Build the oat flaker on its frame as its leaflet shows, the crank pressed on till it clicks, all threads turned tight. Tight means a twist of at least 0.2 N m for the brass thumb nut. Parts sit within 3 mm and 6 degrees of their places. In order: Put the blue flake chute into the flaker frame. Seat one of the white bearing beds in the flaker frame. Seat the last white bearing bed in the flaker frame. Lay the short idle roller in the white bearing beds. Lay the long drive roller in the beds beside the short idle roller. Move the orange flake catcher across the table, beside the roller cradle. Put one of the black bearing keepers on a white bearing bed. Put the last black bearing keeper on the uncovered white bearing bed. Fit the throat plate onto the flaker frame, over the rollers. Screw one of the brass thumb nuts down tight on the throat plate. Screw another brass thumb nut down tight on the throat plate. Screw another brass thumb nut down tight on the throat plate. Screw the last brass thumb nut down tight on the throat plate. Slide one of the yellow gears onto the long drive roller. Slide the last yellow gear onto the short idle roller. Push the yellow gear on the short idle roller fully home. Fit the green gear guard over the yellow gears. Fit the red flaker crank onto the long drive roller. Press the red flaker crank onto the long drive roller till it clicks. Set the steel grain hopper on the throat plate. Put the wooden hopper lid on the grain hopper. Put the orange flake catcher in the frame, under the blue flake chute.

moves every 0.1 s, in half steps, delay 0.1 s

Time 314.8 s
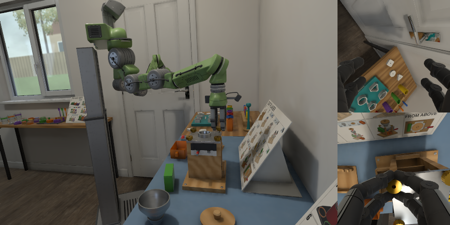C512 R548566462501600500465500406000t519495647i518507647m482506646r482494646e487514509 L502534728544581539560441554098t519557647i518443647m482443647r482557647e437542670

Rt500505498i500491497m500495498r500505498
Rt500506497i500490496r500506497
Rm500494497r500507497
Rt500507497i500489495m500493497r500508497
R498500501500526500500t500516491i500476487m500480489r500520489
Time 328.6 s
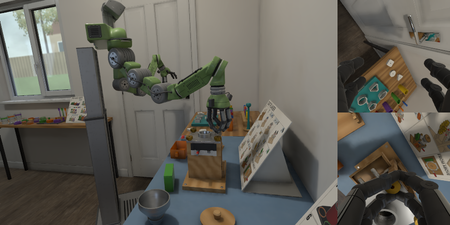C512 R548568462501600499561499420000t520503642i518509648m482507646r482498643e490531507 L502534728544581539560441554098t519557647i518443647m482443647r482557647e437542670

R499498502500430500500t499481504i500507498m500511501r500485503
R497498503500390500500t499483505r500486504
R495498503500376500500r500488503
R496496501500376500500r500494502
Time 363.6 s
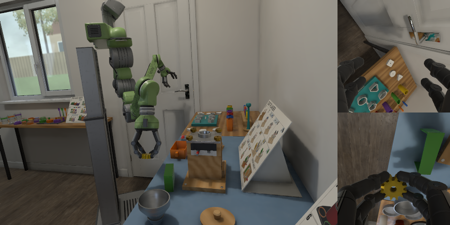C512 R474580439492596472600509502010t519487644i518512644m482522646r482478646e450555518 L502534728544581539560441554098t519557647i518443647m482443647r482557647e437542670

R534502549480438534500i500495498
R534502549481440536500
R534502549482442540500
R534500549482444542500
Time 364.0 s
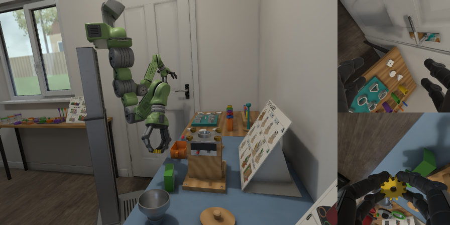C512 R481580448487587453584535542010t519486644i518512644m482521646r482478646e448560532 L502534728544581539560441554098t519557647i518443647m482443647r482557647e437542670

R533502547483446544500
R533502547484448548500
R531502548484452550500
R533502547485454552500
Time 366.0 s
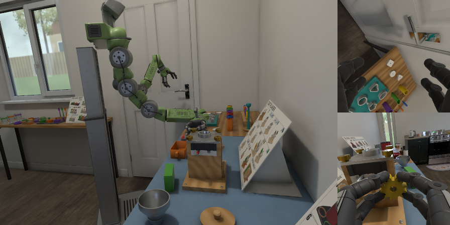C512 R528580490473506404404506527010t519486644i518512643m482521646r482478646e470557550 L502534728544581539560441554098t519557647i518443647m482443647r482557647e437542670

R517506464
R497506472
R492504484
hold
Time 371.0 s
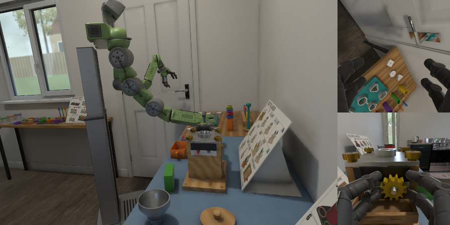C512 R532581474474502403403500526038t518473647i518527646m482527647r482471647e475555544 L502534728544581539560441554098t519557647i518443647m482443647r482557647e437542670

R504498522
R508498539m500503500r500497500
R511498551r500501500
R510498547
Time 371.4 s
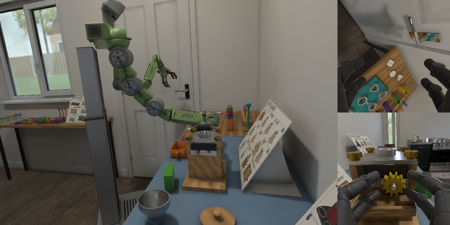C512 R533581478474503403403500526044t518470647i518530646m482530647r482468647e476554546 L502534728544581539560441554098t519557647i518443647m482443647r482557647e437542670

R506498531
R502498514
hold
hold
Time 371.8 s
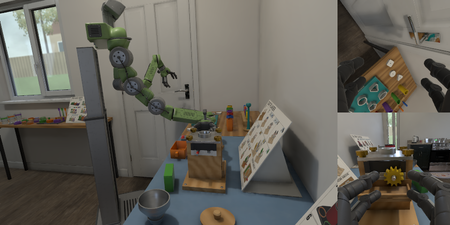C512 R535581486474502403403500526045t518469647i518530646m482530647r482469647e478553549 L502534728544581539560441554098t519557647i518443647m482443647r482557647e437542670

hold
R500500508506500498500t500497500i500503500m500503500r500498500
R504500522512500497500
R507502542523500492500
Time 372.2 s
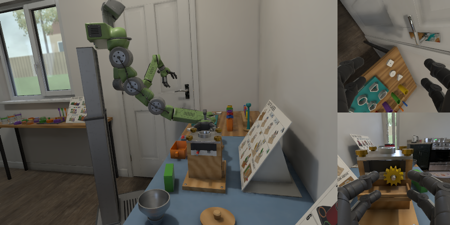C512 R535581486474504403403500526046t518469647i518531646m482531647r482469647e478553549 L502534728544581539560441554098t519557647i518443647m482443647r482557647e437542670

R509504558534502487500
R513504573543502482500r500499500
R515504581549502481500
R516506585551504480500
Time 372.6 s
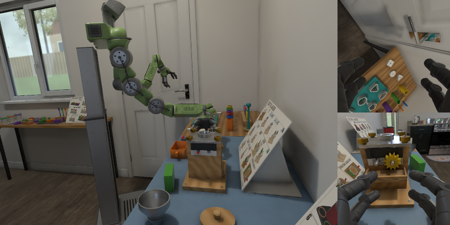C512 R537583497475527407404502526050t518467647i518533646m482533647r482468647e477553552 L502534728544581539560441554098t519557647i518443647m482443647r482557647e437542670

R516508585553504480500
R516508585553504480500
R516508585553506482500
R516508585553506482500
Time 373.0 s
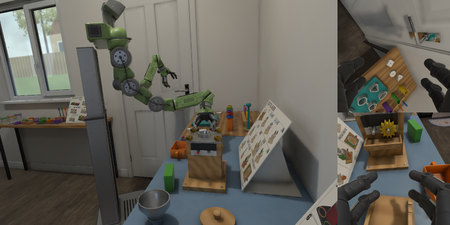C512 R541585516480561423405506529050t518467647i518533646m482533647r482467647e477550555 L502534728544581539560441554098t519557647i518443647m482443647r482557647e437542670

R516510583553506482500
R516510583554506484500
R516508583554506484500e502486493 Le502502501
R515510581554508484500e500492492
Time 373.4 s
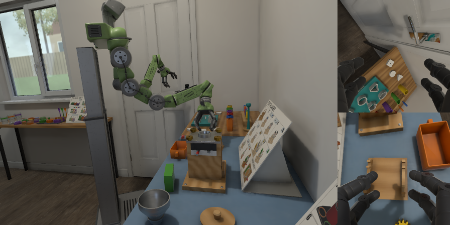C512 R545588534487587452406506535050t518467647i518533646m482533647r482467647e477548555 L502534728544581539560441554098t519557647i518443647m482443647r482557647e437542670

R515512579554508484500e496504491
R514520575552506486500
R512524567546506488500
R507538542531504492500
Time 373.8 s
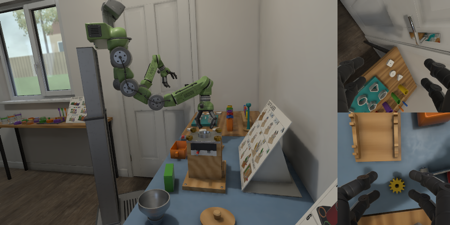C512 R549591552496599487408502540050t518467647i518533646m482533647r482467647e477549554 L502534728544581539560441554098t519557647i518443647m482443647r482557647e438542670

R502544516
R499534502
R499512498501502498500
hold
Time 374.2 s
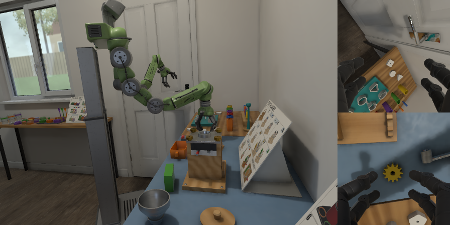C512 R550599559499600500409499542050t518467647i518533646m482533647r482467647e475553553 L502534728544581539560441554098t519557647i518443647m482443647r482557647e438542670

hold
hold
hold
R497520497
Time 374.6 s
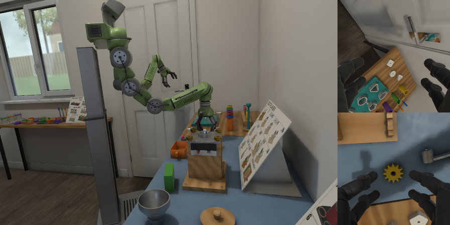C512 R550599558500600500409500542050t518467647i518533646m482533647r482467647e475553553 L502534728544581539560441554098t519557647i518443647m482443647r482557647e438542670

R497542497
R497552497
R499548498t500503500i500498500m500497500r500503500
R498538499t500509500i500492500m500492500r500508500
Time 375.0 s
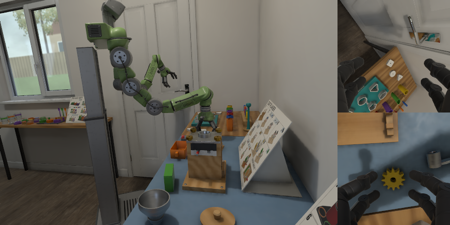C512 R550608558500600500409500542050t518467647i518533646m482533647r482467647e474555553 L502534728544581539560441554098t519557647i518443647m482443647r482557647e438542670

R498524499t500512500i500488500m500488500r500512500
R498510499t500512500i500488500m500488500r500512500
R498502501t500506500i500489500m500489500r500510500
Rt500501499i500499499m500499499r500502499
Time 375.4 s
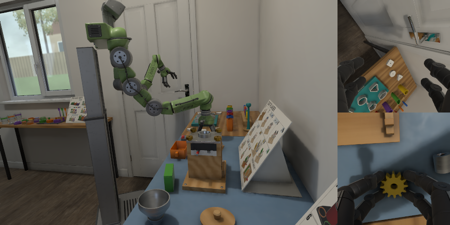C512 R550612558500600500409500542028t518479647i518523647m482522647r482477647e473556553 L502534728544581539560441554098t519557647i518443647m482443647r482557647e438542670

Rt500504498i500493497m500495497r500507497
Rt500509496i500487495m500489495r500514494
Rt500511497i500484495m500485495r500517494
Rt500509497i500488496r500513496
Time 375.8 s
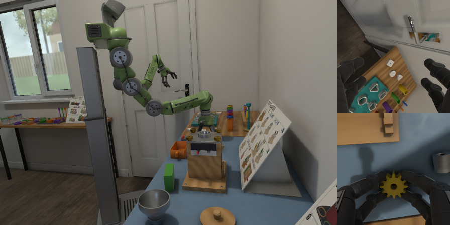C512 R550612558500600500409500542021t518482645i518518645m482518645r482482645e473556553 L502534728544581539560441554098t519557647i518443647m482443647r482557647e438542670

Rt500510497i500488496m500487496
Rr500512496
hold
hold
R499480498
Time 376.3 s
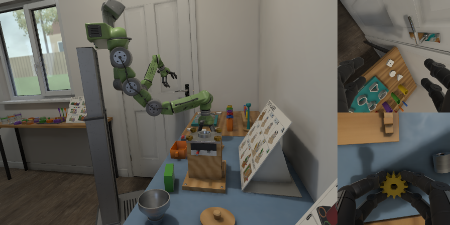C512 R550612558500600500409500542020t519483646i518518645m482518645r482482645e473556553 L502534728544581539560441554098t519557647i518443647m482443647r482557647e438542670

R499460496498500501500
R497444482490498503500
R495442466479498506500
R496450445466496511500
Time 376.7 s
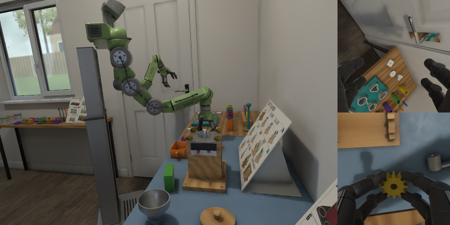C512 R550604556499600496409501541020t519483646i518518645m482518645r482482645e474555553 L502534728544581539560441554098t519557647i518443647m482443647r482557647e438542670

R495466427454496514500
R497474418446494516500
R494476415445494519500
R494474415447496518500
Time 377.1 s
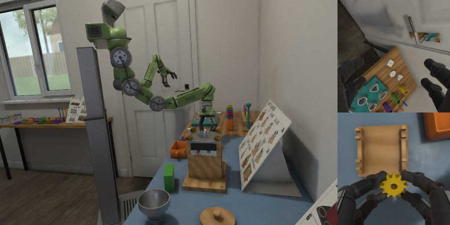C512 R549597540491593464407505538020t519483646i518518645m482518645r482482645e478550554 L502534728544581539560441554098t519557647i518443647m482443647r482557647e438542670

R494474415447496518500
R494476415445494519500
R494476413445494519500
R494478413445496519500
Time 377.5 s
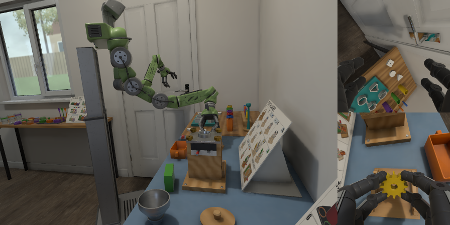C512 R548591522481572433406506533020t519483646i518518645m482518645r482482645e482547555 L502534728544581539560441554098t519557647i518443647m482443647r482557647e438542670

R494478413445496519500
R494478413447496518500
R494478413447496518500
R494478413447498520500
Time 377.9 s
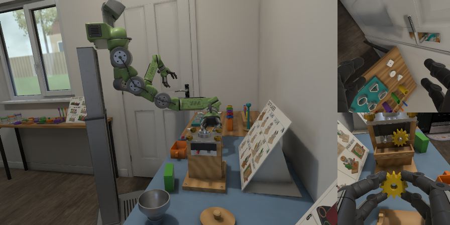C512 R547586503475540412404505529020t519483646i518518645m482518645r482482645e486546554 L502534728544581539560441554098t519557647i518443647m482443647r482557647e438542670

R492482413449498520500
R491488420460498515500
R488496431473498509500
R489500449487498506500
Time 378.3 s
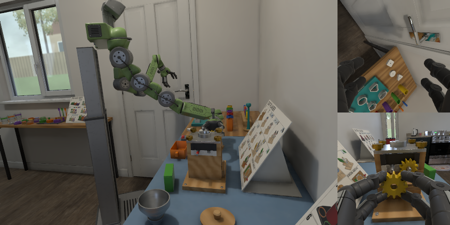C512 R545582486473507404404502528020t519483646i518518645m482518645r482482645e493543549 L502534728544581539560441554098t519557647i518443647m482443647r482557647e438542670

R489504468
R492502484
hold
Rm501486495r501512496
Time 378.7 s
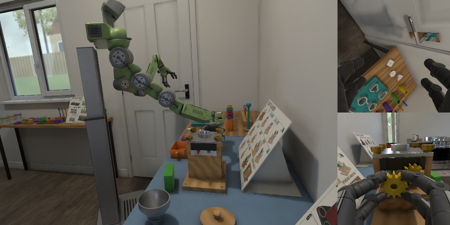C512 R544583480473504404404501527020t519483646i518518645m482518645r482482645e493543545 L502534728544581539560441554098t519557647i518443647m482443647r482557647e438542670

hold
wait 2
R498498499
R497498495498498501500
R496496491496498501500
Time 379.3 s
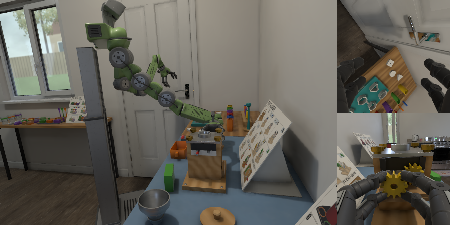C512 R544583480473504404404501527020t519483646i518518645m482518645r482482645e493543545 L502534728544581539560441554098t519557647i518443647m482443647r482557647e438542670

R494496487496498501500
R495496483496500499500
R493498483
R494498487498500501500
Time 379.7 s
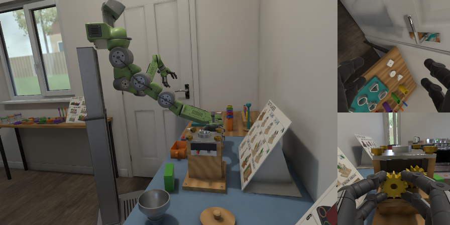C512 R544583477474501403403501526020t519483646i518518645m482518645r482482645e493543544 L502534728544581539560441554098t519557647i518443647m482443647r482557647e438542670

R494498491t499510496i501488496m501486495r501511496
hold
R497498497
hold
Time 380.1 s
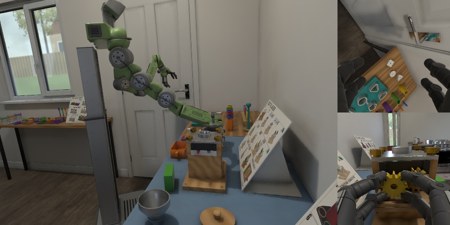C512 R543582475474500403403501526020t518483646i518518645m482518645r482482645e493543543 L502534728544581539560441554098t519557647i518443647m482443647r482557647e438542670

hold
R498498499
R497498497
R497498495502498501500
R497498495503498503500
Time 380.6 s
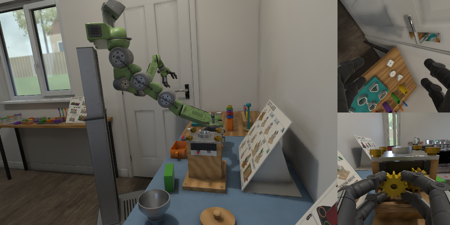C512 R543582475474500403403501526020t518483646i518518645m482518645r482482645e493543543 L502534728544581539560441554098t519557647i518443647m482443647r482557647e438542670

R495498495
R497500495500500500500
R497500495498500492500
R497498497497500488500t500510496i501488496m501487495r501511497
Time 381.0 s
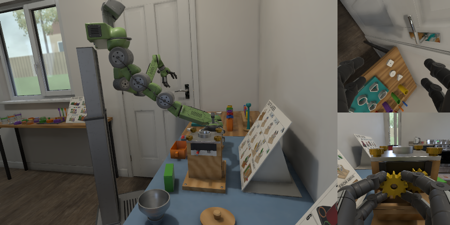C512 R543583474475501403403500525020t518483646i518518645m482518645r482482645e491545543 L502534728544581539560441554098t519557647i518443647m482443647r482557647e438542670

R497498497498500494500
R497500497501500504500
R497500497502500506500
hold
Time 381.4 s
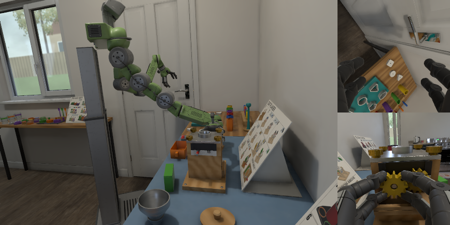C512 R543582474475501403403502525020t518483646i518518645m482518645r482482646e491545543 L502534728544581539560441554098t519557647i518443647m482443647r482557647e438542670

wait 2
Rt500505498i501494498m501493498r501506498
Rt500501500i500499500m500499500r500501500
Rt500499500i500501500m500501500r500499500
Rt500498500i500502500m500501500r500498500
Rt500497500i500502500m500502500r500497500
Rt500497500i500503500m500503500r500496500
Rt500493500i500507500m500507500r500492500
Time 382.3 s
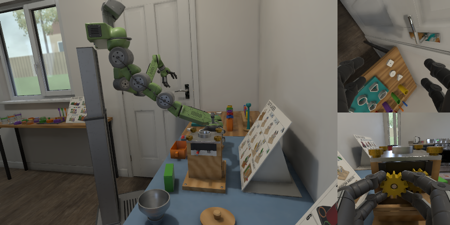C512 R543583474475501403403501525023t519481646i518520645m482520645r482481646e491545543 L502534728544581539560441554098t519557647i518443647m482443647r482557647e438542670

Rt499492501i500509501m500509501r500491501
Rt499492501i500510502m500509501r500492501
Rt500498501i500508502m500508502r500498501
R494498502t500499500i500509501m500509501r500499500
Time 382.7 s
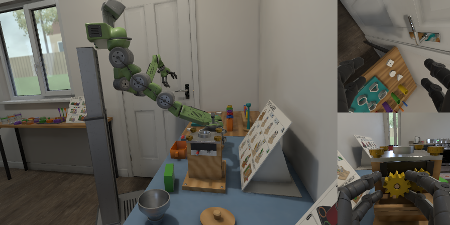C512 R543583473475501403403501525038t518472646i518526646m482525646r482472647e491544543 L502534728544581539560441554098t519557647i518443647m482443647r482557647e438542670

R496498507i500508501
R497498513t500505500i500501501m500497501r500505500
R499498521t500505500i500501500m500495500
R495498522502500499500m500489500r500505500
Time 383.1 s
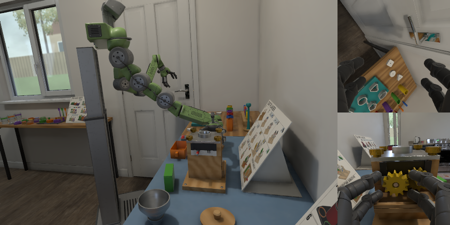C512 R543582475475501403403501525041t518475646i518532647m482529647r482474647e491544543 L502534728544581539560441554098t519557647i518443647m482443647r482557647e438542670

R486498518t500504500m500494500r500504500
R480496511504502499500t500501500i500498500m500499500r500501500
R477496508504502501500t500504499i500492499m500495498r500507498
R480496501t500508498i500485497m500489496r500513496
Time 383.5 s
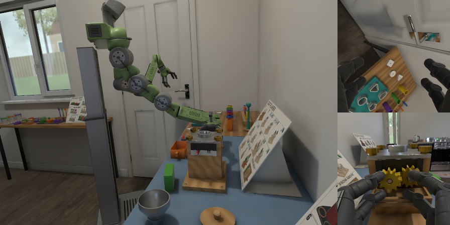C512 R541582479474503403403501526036t518479646i518531647m482523647r482478647e487547545 L502534728544581539560441554098t519557647i518443647m482443647r482557647e438542670

R484498494t500512496i500481495m500483494r500517494
R489496489t500498501i500501501m500502501r500496501
R492498486i500502502r500491503
R494500487i500504503r500489504
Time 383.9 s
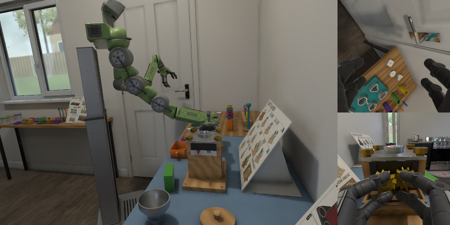C512 R538582478474504403403500526018t518485645i518519645m482513644r482488644e483550545 L502534728544581539560441554098t519557647i518443647m482443647r482557647e438542670

Rt500495502
R497500495t500497501
Rr500498500
Rt500499500r500499500
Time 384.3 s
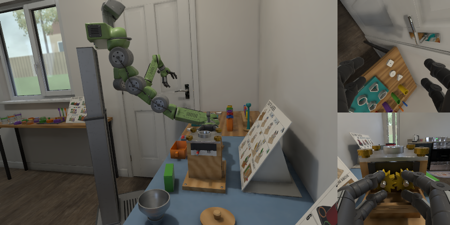C512 R537582476474503403403500526026t519479647i518520647m482520646r482480646e483550545 L502534728544581539560441554098t519557647i518443647m482443647r482557647e438542670

hold
R498498501
hold
Rt499501499
R498498501
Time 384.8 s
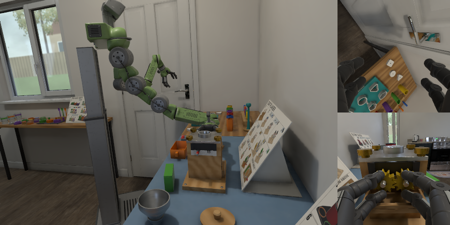C512 R537582476474503403403500526026t519478647i518520647m482520646r482480646e483550545 L502534728544581539560441554098t519557647i518443647m482443647r482557647e438542670

hold
Rt500501500
Rt500502500
hold
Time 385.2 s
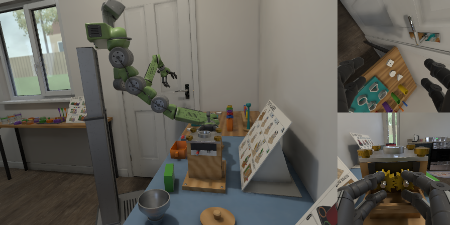C512 R537582476474503403403500526026t518479646i518520647m482520646r482480646e483550545 L502534728544581539560441554098t519557647i518443647m482443647r482557647e438542670

Rt500502500
hold
hold
R500498508t500501500
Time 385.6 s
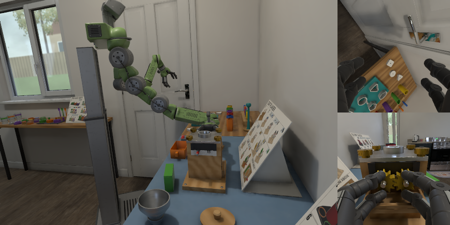C512 R538582476474503403403500526024t518480647i518520647m482520646r482480646e483550545 L502534728544581539560441554098t519557647i518443647m482443647r482557647e438542670

R503498518
R507496533
R509496543t500499500
R508498539
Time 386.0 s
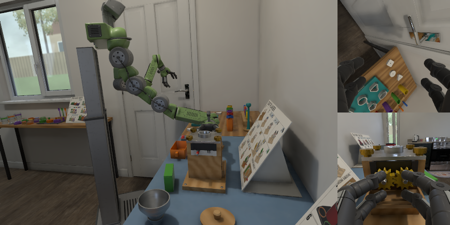C512 R538582480474503403403500526024t518481647i518520647m482520646r482480646e483550546 L502534728544581539560441554098t519557647i518443647m482443647r482557647e438542670

R505498526
R501498512
R499498502
hold
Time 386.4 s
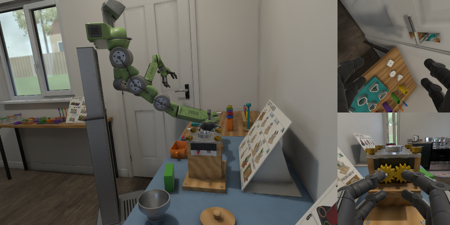C512 R540582486474503403403500526025t518480647i518520647m482520646r482480646e485549548 L502534728544581539560441554098t519557647i518443647m482443647r482557647e438542670

hold
hold
hold
R485494500503502497500t500494500i500506500m500506500r500495500
R468488498506502492500t500489500i500511500m500512500r500489500
